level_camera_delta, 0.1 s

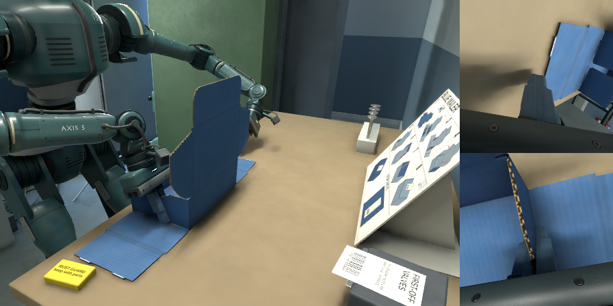R -131 392 573, 36 92 -17, -44 1 -90, 3. L 46 386 968, -30 72 -63, -32 -69 -64, 0. Base. Camera 1210, 1 39 92, 100 -2 0

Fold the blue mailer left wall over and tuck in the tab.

R500518498500500499497 L501505498500500500500 B500500500
